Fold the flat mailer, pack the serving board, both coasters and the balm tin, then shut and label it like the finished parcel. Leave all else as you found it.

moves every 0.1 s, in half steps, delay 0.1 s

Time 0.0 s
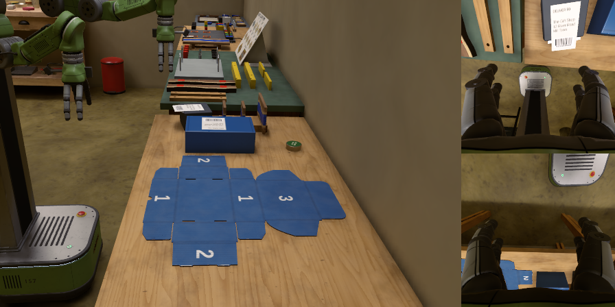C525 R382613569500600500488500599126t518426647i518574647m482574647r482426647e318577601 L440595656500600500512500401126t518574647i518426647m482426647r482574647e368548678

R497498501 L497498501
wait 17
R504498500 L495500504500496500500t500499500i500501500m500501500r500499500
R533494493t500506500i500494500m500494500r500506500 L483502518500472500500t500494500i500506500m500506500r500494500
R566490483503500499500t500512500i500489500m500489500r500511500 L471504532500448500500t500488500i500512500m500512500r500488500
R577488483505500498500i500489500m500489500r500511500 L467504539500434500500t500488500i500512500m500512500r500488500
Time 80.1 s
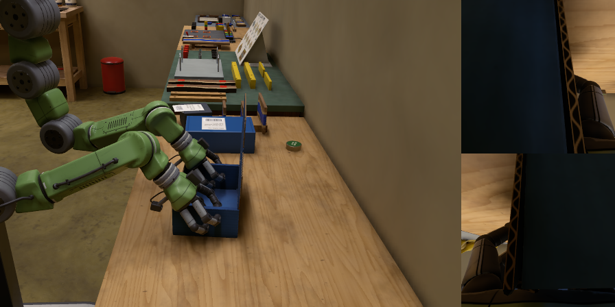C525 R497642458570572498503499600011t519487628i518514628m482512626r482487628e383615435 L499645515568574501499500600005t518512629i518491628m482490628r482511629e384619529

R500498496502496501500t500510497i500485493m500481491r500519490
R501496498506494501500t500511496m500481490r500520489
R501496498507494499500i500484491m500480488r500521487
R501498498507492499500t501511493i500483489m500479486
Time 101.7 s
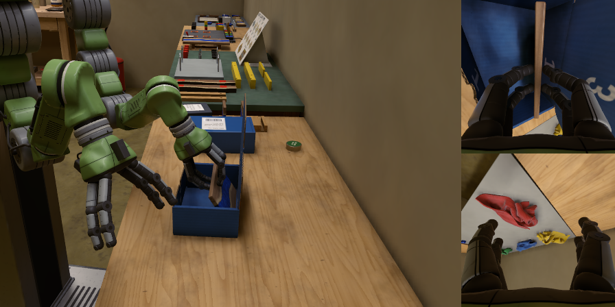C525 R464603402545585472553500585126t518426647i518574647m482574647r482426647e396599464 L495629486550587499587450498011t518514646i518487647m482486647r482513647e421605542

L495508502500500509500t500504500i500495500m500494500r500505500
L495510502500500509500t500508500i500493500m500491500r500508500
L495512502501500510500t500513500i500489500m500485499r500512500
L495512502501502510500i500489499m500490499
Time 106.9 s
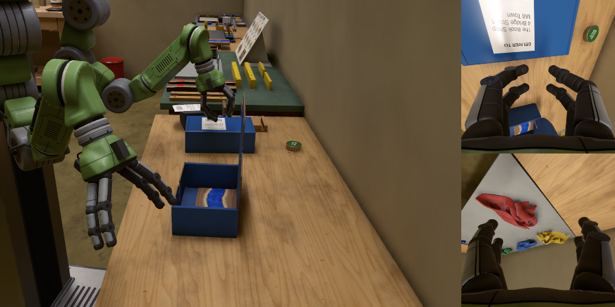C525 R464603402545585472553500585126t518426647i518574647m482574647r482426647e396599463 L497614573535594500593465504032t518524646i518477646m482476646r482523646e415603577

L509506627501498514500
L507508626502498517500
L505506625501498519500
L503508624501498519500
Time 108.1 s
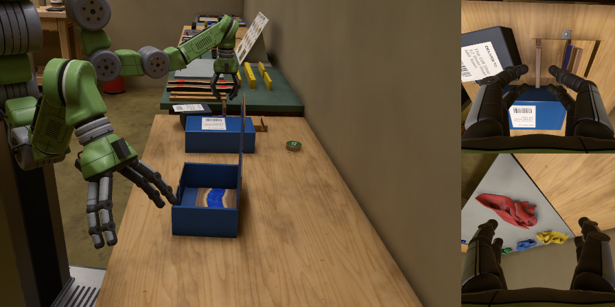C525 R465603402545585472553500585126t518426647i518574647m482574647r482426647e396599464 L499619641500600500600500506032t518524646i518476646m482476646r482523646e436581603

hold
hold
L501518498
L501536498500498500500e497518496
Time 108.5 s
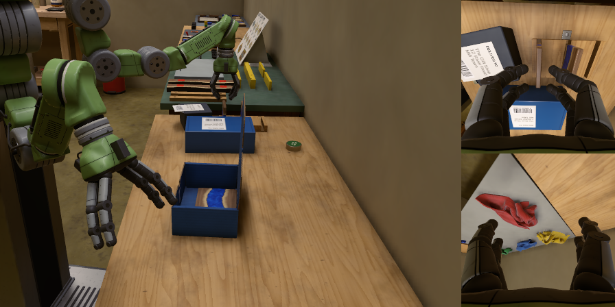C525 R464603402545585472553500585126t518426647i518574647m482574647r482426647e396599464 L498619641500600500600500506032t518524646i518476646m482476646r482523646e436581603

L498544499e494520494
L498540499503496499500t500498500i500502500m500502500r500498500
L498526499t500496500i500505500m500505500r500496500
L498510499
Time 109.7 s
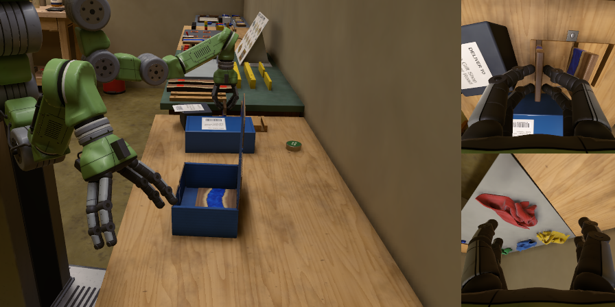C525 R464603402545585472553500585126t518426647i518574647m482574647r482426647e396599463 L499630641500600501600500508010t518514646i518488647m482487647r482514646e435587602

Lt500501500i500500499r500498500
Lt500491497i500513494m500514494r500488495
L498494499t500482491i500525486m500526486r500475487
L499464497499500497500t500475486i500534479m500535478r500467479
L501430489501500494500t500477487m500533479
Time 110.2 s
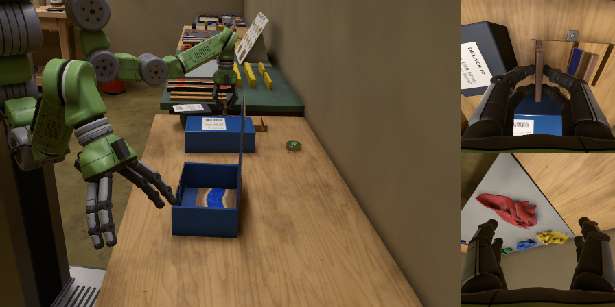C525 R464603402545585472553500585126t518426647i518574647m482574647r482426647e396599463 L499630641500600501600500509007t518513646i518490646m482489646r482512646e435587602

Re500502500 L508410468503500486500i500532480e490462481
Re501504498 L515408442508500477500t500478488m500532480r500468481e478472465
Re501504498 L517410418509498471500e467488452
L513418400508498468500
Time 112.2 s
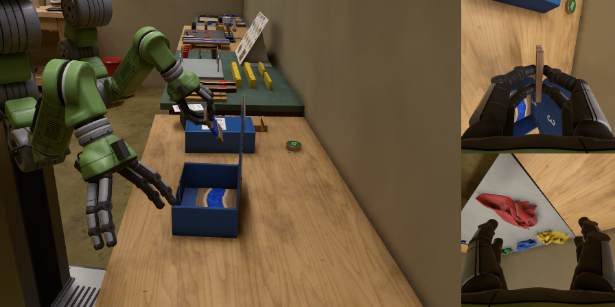C525 R464603402545585472553500585126t518426647i518574647m482574647r482426647e397599463 L486604531557581513582442501005t518511646i518491646m482490646r482511646e406599566

L475514370494506506500
L479510370492508507500
L482506370491508509500
L488500371492508511500
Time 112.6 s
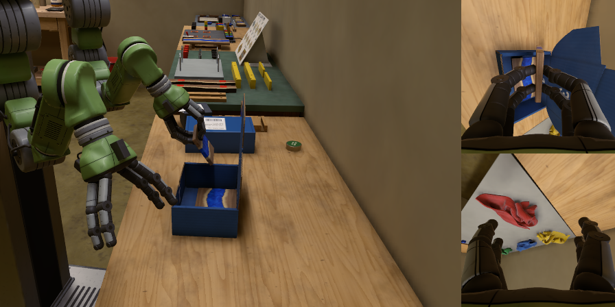C525 R464603402545585472553500585126t518426647i518574647m482574647r482426647e397599463 L481607504555583509583445499005t518511646i518491646m482490646r482511646e410597553

L492494375491508513500
L496490389489508512500
L499490427
L500494466495504504500
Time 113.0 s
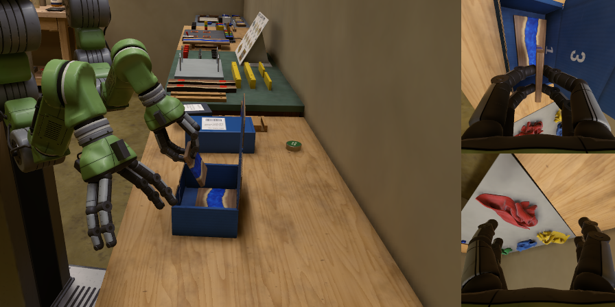C525 R464603401545585472553500585126t518426647i518574647m482574647r482426647e396599463 L479607477549587502587451498005t518511646i518491646m482490646r482511646e416590536

L499496493
L499496502
hold
hold
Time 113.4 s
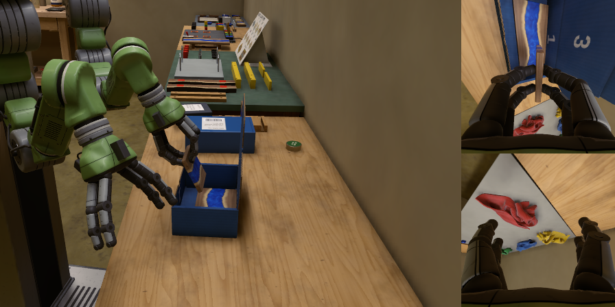C525 R464603402545585472553500585126t518426647i518574647m482574647r482426647e396599463 L479606473547588499588453498005t518511646i518491646m482490646r482511646e418588533

hold
hold
L500498504
hold
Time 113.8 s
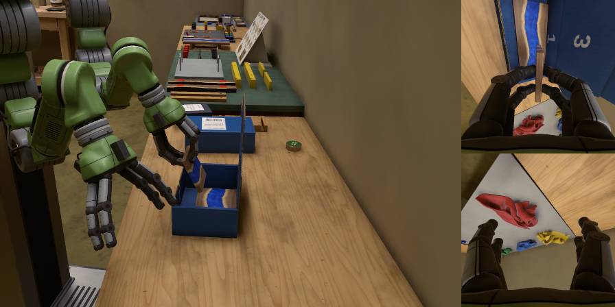C525 R464603401545585472553500585126t518426647i518574647m482574647r482426647e396599463 L479606472547588499588453498005t518511646i518491646m482490646r482511646e418588533

hold
hold
L526524503499500497500
L555550500500500496500
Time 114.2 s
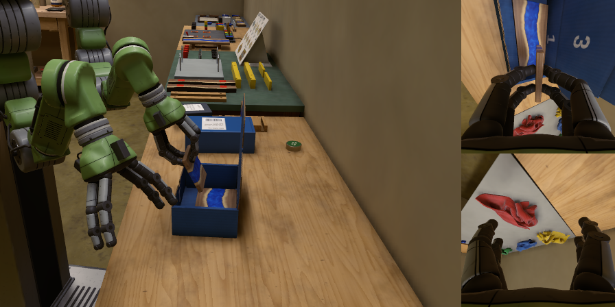C525 R464603402545585472553500585126t518426647i518574647m482574647r482426647e396599463 L479606473547588499588453498005t518511646i518491646m482490646r482511646e418588533

L568564500500498496500
L564566500498500495500
L554570502
L544568503
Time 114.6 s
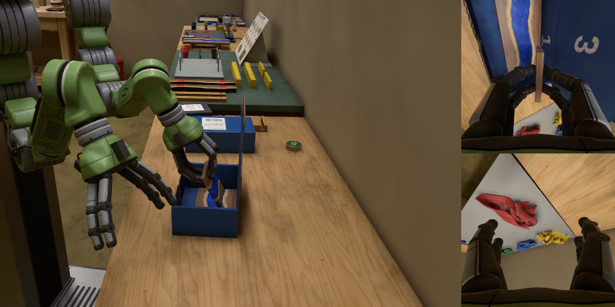C525 R465603401545585472553500585126t518426647i518574647m482574647r482426647e396599463 L492619472549587500587451498005t518511646i518491646m482490646r482511646e422593533

L529550502
L514534503t500483492i500525487m500525487r500475487
L504512502t500494498i500509497m500509497r500491497
Lt500501500i500499500m500499500r500501500
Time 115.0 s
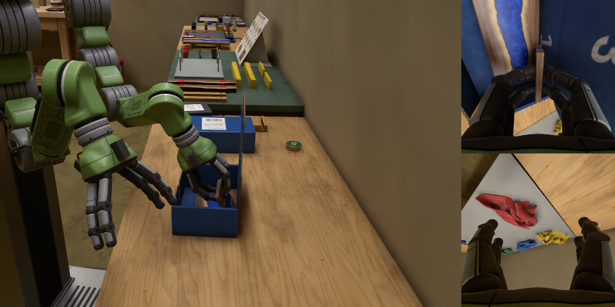C525 R464603402545585472553500585126t518426647i518574647m482574647r482426647e396599463 L499630472550587499587450498005t518511646i518491646m482490646r482511646e424596534

L496502503499500502500t500501500i500499500m500499500
L495506502500500504500t500502499i500498499m500498499r500501499
L494508503t500502499m500498499r500502499
L494508503500500504500t500506500i500493500m500493500r500505500
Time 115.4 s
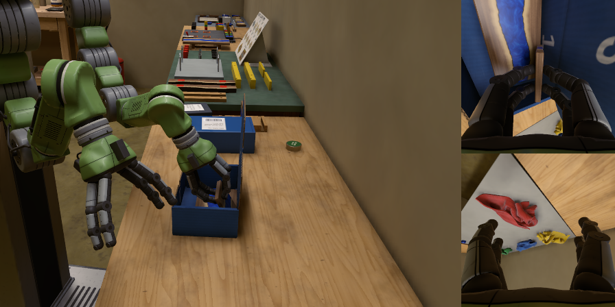C525 R464603402545585472553500585126t518426647i518574647m482574647r482426647e396599463 L498631472549587499587451498009t518514646i518488646m482488646r482513646e424596534

L492506502500500504500t500509501i500489501m500489501r500509501
L493504501500500504500t500504501i500494501m500494501r500505501
L492508502501500507500t500506501i500492501m500492501r500508501
L495510502500500509500t500510500i500490500m500490500r500511500
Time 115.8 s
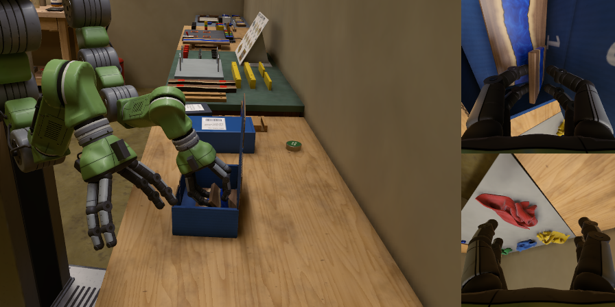C525 R464603402545585472553500585126t518426647i518574647m482574647r482426647e396599463 L497632472546589499589454498025t518521646i518480647m482480646r482520646e425596534

L496512503500500509500t500509500i500490500r500510500
L496510503500500509500
L496512503500500509500
L497512501500500509500t500502500i500497500m500497500r500503500
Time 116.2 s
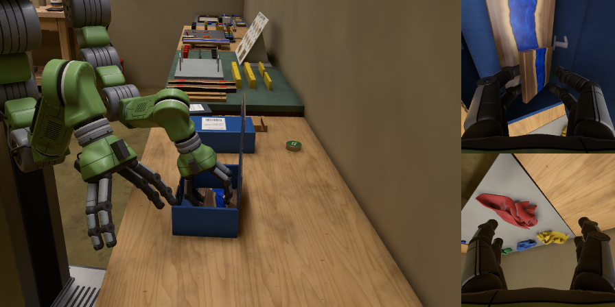C525 R464603402545585472553500585126t518426647i518574647m482574647r482426647e396599463 L496635473540592500592460498043t518530646i518470647m482470647r482529646e426595534

L499514502500500509500t500508500i500492500m500493500r500508500
L499514502500500509500m500493500
L501516503500500509500
L503514504500500509500
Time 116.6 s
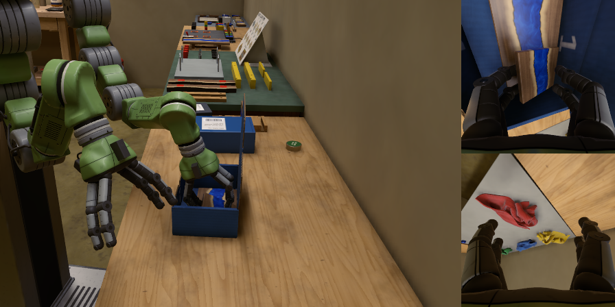C525 R464603402545585472553500585126t518426647i518574647m482574647r482426647e396599463 L496639472534594500594466498056t518536646i518464647m482465647r482535647e428594533

L501514503500500509500
L499514502500500509500
L499510502
L499504502
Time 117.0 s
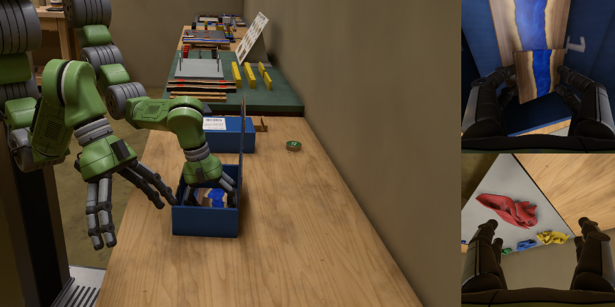C525 R464603402545585472553500585126t518426647i518574647m482574647r482426647e396599463 L496642473527596500596473498060t518538646i518462647m482462647r482538646e430593532

L496504503499500502500
L494504503m500499500
L489504503
L485504503
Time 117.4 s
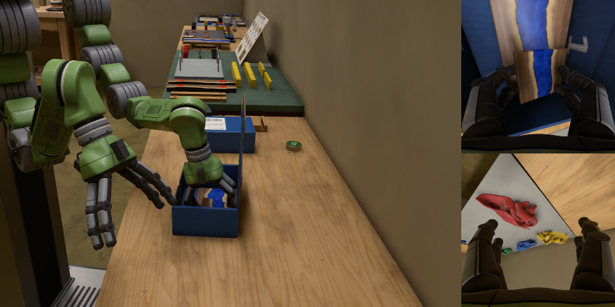C525 R464603402545585472553500585126t518426647i518574647m482574647r482426647e396599463 L496642473526597499597474498059t518538646i518463646m482463646r482538646e431592532

L486504504i500497500
Lm500497500
Li500495500
Li500495501m500496501
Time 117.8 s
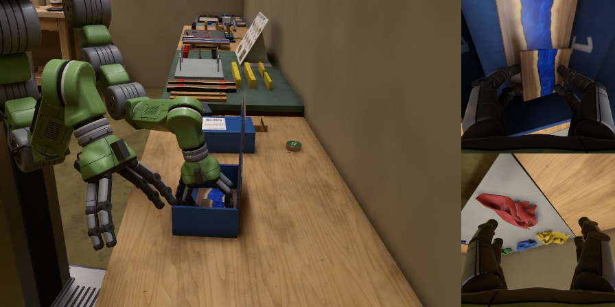C525 R464603402545585472553500585126t518426647i518574647m482574647r482426647e396599463 L494643473526597499597474498057t518538646i518465646m482464646r482538646e430593533

L495502502m500495501
L492502502i500494501
L489504503
L489504503
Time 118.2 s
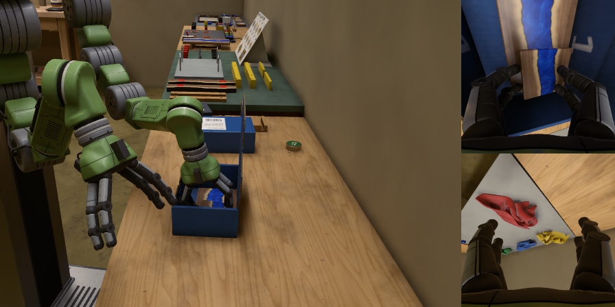C525 R464603402545585472553500585126t518426647i518574647m482574647r482426647e396599463 L494642473526597499597474498059t518538646i518463646m482463646r482538646e430593533

L489496503m500496501
L494460503502500496500i500494501m500495501
L499418502502500492500m500497500
L499398502499500481500i500502500m500501500
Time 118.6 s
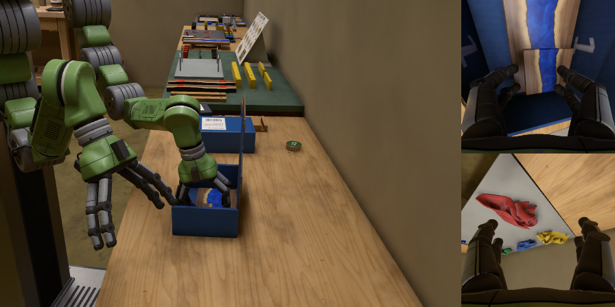C525 R464603402545585472553500585126t518426647i518574647m482574647r482426647e396599463 L493640473526596500596474498063t518538646i518459647m482460647r482538646e429593533

L492410507499500472500t500497500i500502499m500503499r500497500
L490436515500498475500t500492500i500508499m500508499r500492500
L494456524501498482500t500488500i500512499m500512499r500488500
L494474545502498488500t500489500i500512500m500512500r500488500
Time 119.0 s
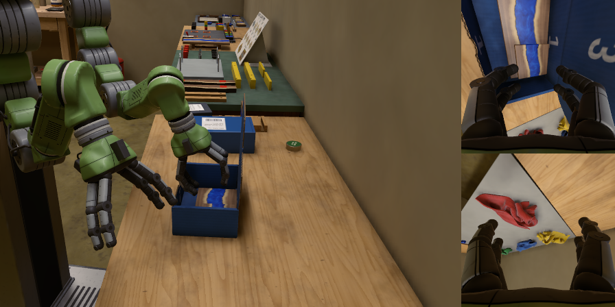C525 R464603402545585472553500585126t518426647i518574647m482574647r482426647e396599463 L492622474541591499591459498058t518535646i518461647m482462647r482536647e425592533

L492480569503496490500t500495500i500512500m500511500r500495500
L492484598504494493500t500497500i500505500m500504500r500496500
L494486621504494493500i500504500m500504500
L495490631505494496500t500495499i500505499m500505499r500493499
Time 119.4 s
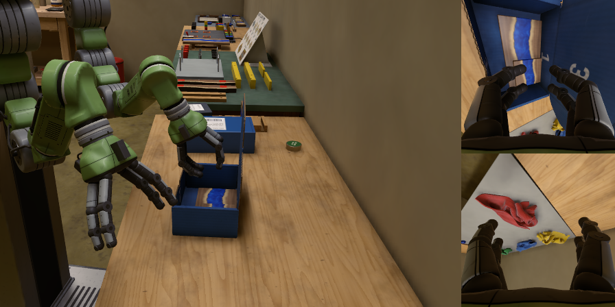C525 R465603401545585472553500585126t518426647i518574647m482574647r482426647e396599463 L491617487548588501588452500035t518525646i518474646m482474646r482526647e420596542

L497492632504492497500t500499500i500502500m500502500r500499500
L501492632505492498500
L504494632504494500500
L506496633504494502500
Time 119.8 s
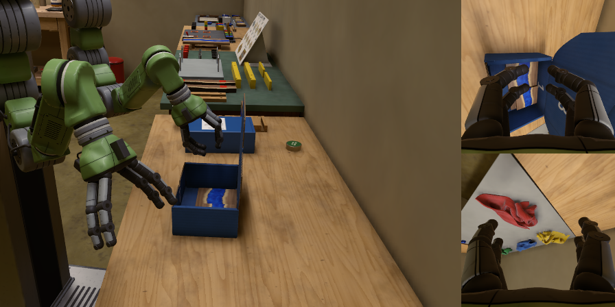C525 R464603402545585472553500585126t518426647i518574647m482574647r482426647e396599463 L491615514550586505586450502030t518523646i518477646m482477646r482522646e413601558

L507498634503494504500
L510498633502496505500
L512498634501496507500
L515498633501496507500
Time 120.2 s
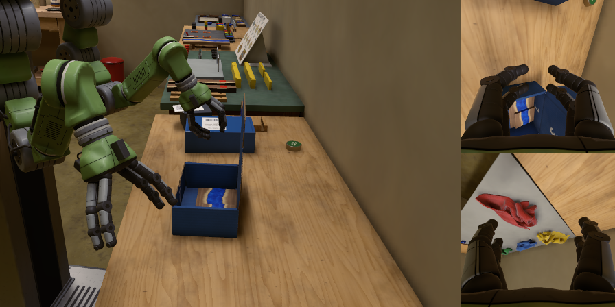C525 R464603402545585472553500585126t518426647i518574647m482574647r482426647e396599463 L492614541548587507587452505031t518523646i518476646m482477646r482524646e408603569

L516500631500496509500
L518500630501496512500
L520502631501496512500
L523502630500498513500
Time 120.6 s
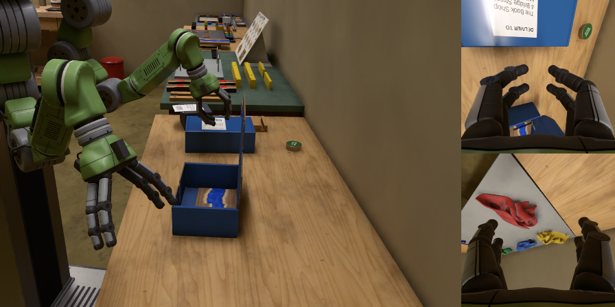C525 R464603402545585472553500585126t518426647i518574647m482574647r482426647e396599463 L496614568542591507590458507031t518523646i518476646m482476646r482524646e408602574

L525502630499498515500
L528502629498498517500
L531504628498498517500
L534506627498500520500
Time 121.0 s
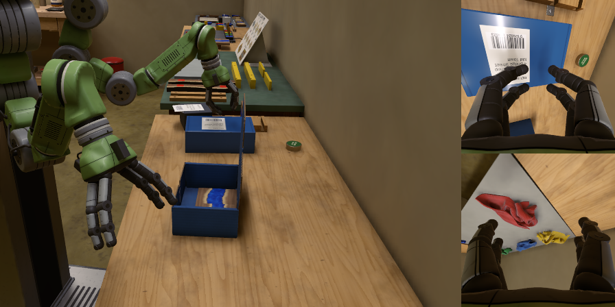C525 R464603402545585472553500585126t518426647i518574647m482574647r482426647e396599463 L501615595531595506594468509031t518523646i518476646m482476646r482524646e417597581

L536506626498500521500
L542506625498500521500
L547508623497500523500
L549510615498502524500
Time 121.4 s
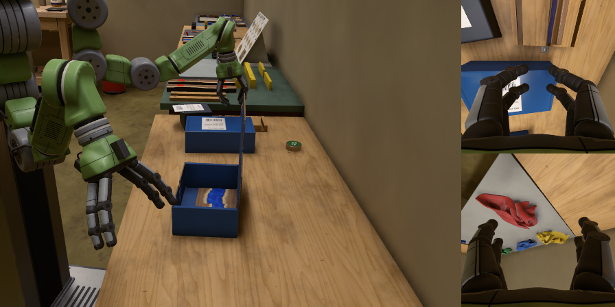C525 R464603402545585472553500585126t518426647i518574647m482574647r482426647e396599463 L508617621516599503598483509031t518523646i518476646m482476646r482524646e433587593

L548510601499502522500
L533506565500502513500
L515500531502500505500
L502496508
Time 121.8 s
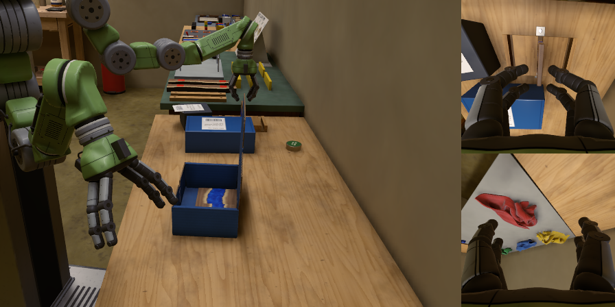C525 R465603402545585472553500585126t518426647i518574647m482574647r482426647e396599463 L517619642500600499600500508031t518523646i518476646m482476646r482524646e450573607

hold
L499498497501500498500
hold
hold
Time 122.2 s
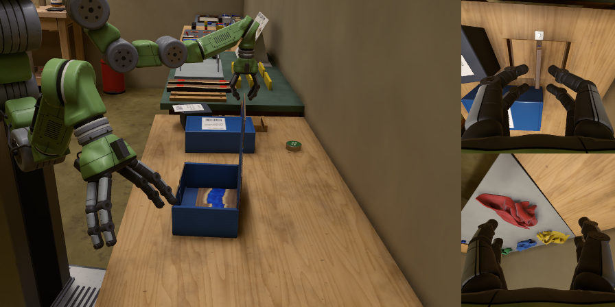C525 R464603402545585472553500585126t518426647i518574647m482574647r482426647e396599463 L517619643500600500600500508031t518523646i518476646m482476646r482524646e451573607

hold
hold
L496496495
L496498495
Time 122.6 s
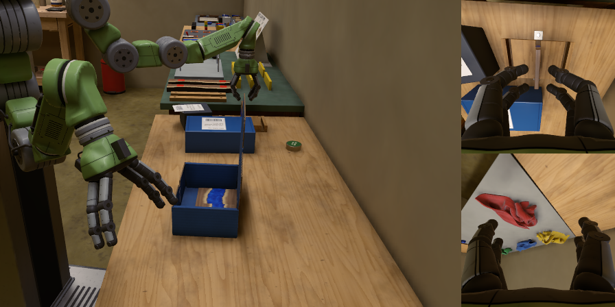C525 R465603402545585472553500585126t518426647i518574647m482574647r482426647e396599463 L518619643500600500600500508031t518523646i518476646m482476646r482524646e451573607

hold
L498498499
hold
hold
L497516501
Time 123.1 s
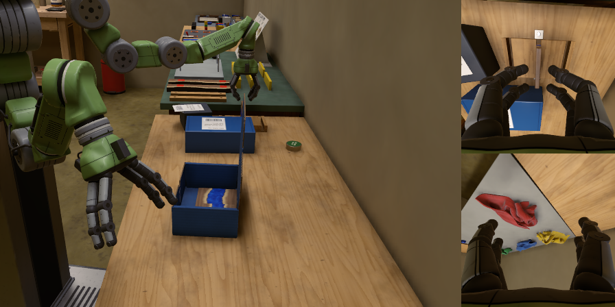C525 R464603402545585472553500585126t518426647i518574647m482574647r482426647e396599463 L517619642500600500600500508031t518523646i518476646m482476646r482524646e451573607

L495532504500502500500
L494542506
L496538507t500498500i500502500m500502500r500498500
L496526503498500499500t500495500i500504500m500504500r500495500
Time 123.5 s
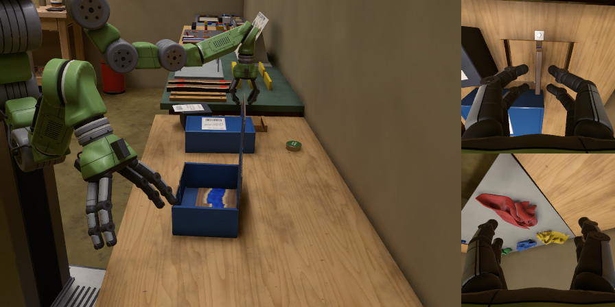C525 R464603402545585472553500585126t518426647i518574647m482574647r482426647e396599463 L517625643500600500600500507031t518523646i518476646m482476646r482524646e450576607

L497510501
L498500499t500495500i500504500m500504500r500495500
L498500499t500495500i500504500m500504500r500495500
L498502499i500504500m500504500r500495500
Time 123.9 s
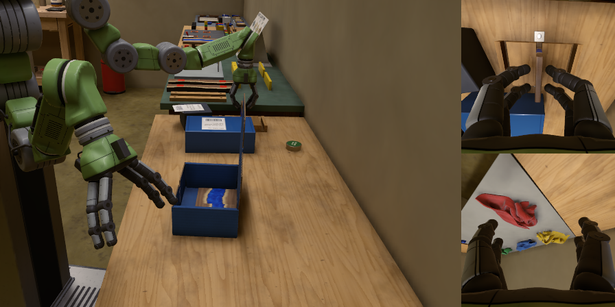C525 R465603402545585472553500585126t518426647i518574647m482574647r482426647e396599463 L517629644500600499600500507023t518519646i518480646m482480646r482520646e450578607

Lt500496500i500504500m500504500r500495500
L497500501t500496500i500504500m500504500r500495500
L497500501t500496500i500504500m500504500r500495500
Lt500496500i500504500m500504500r500495500
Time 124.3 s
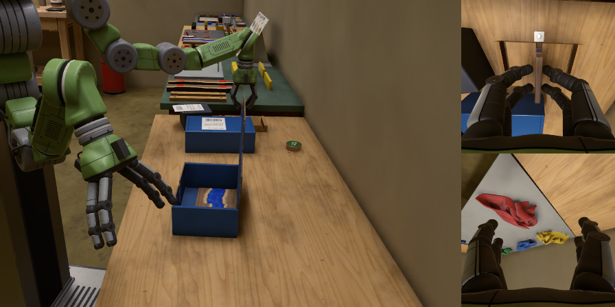C525 R464603402545585472553500585126t518426647i518574647m482574647r482426647e396599463 L517629644500600500600500507013t518513646i518484646m482485646r482514647e450578607

Lt500495500i500504500m500504500r500495500
Lt500497499i500505498m500505498r500494498
Lt500488494i500519491m500519491r500482491
L496494498t500480488i500531482m500531482r500470481
L498462495t500477486i500533480m500533480r500467479
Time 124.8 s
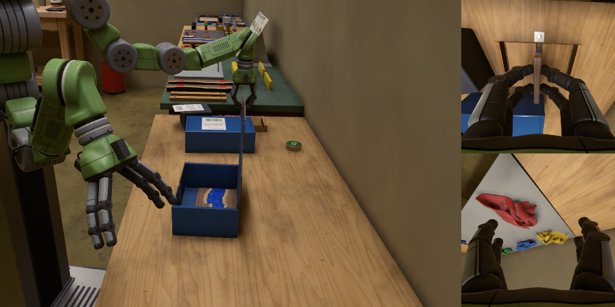C525 R464603402545585472553500585126t518426647i518574647m482574647r482426647e396599463 L517630644500600500600500507007t518510647i518487646m482487646r482510647e450578608

L501428489500502496500r500468480
L508410473495502488500t500479488
L510414451492504482500
L502424428489504478500
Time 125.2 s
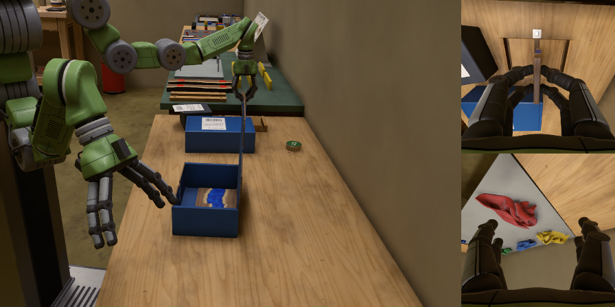C525 R465603402545585472553500585126t518426647i518574647m482574647r482426647e396599463 L518620643503600499600497506005t518509645i518488646m482488646r482509646e449574607

L489438410490504476500
L476454394491504479500
L465466383491504479500
L459478378493504480500
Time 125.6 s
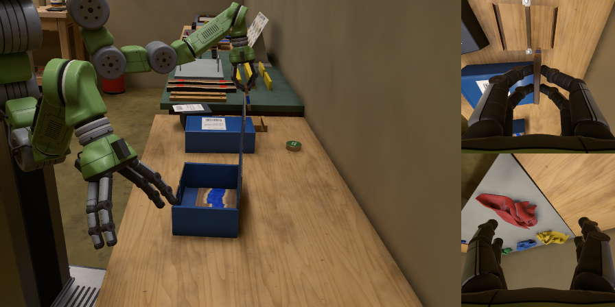C525 R464603402545585472553500585126t518426647i518574647m482574647r482426647e396599463 L517605624520598492598480505005t518509645i518488646m482488646r482509646e442577599

L455486378493504483500
L452494379492504485500
L452498379494502486500
L452502379496502486500
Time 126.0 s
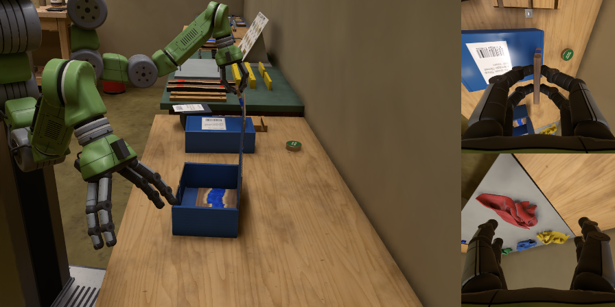C525 R464603402545585472553500585126t518426647i518574647m482574647r482426647e396599463 L510601602532594489595468503005t518509645i518488646m482488646r482509646e428587588

L450504378497502489500
L449506379497502489500e440534463
Re499496502 L449508379499502490500e445532468
L451508380500502491500e452526472
